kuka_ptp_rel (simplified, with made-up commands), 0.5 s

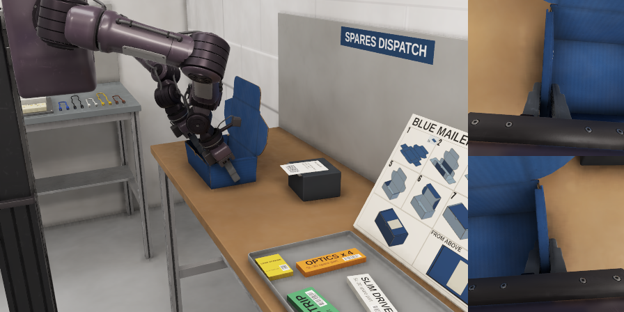R joints 74 22 -114 94 -49 -42 -26, 489 -58 878, 46 0 -89, 0 -100 0, 9. L joints 65 52 -104 111 -42 -45 -49, 453 180 895, 44 -1 -90, -1 -100 1, 15. Torso joints 858. Base. Camera 31 -1385 1447, 31 89 -34, 94 -34 -3

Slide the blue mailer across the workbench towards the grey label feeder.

R: PTP_REL {A1 -0.04, A2 0.04, A3 0.03, A4 -0.08, A5 0.09, A6 0.06, A7 -0.14}
R: GRIP(5.9)
L: PTP_REL {A1 0.46, A2 -2.03, A3 1.20, A4 -3.99, A5 -0.79, A6 2.34, A7 -0.69}
L: GRIP(12.8)
SET_base({forward -0.1, left 0.1, turn_left 0.04})
